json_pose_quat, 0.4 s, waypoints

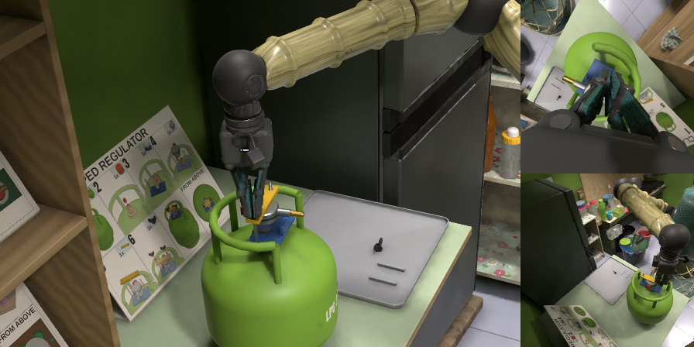R 740 74 355, -1 0 -100, 93 38 -1, 4. Camera 130 1133 1167, 41 -74 -53, -89 -45 -7
{"arm": {"position": [0.740, 0.074, 0.355], "rotation": [0.001, -0.558, -0.830, 0.003], "gripper": 0.004}}

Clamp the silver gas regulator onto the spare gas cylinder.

{"arm": {"position": [0.739, 0.075, 0.355], "rotation": [-0.001, -0.820, -0.572, 0.005], "gripper": 0.000}}
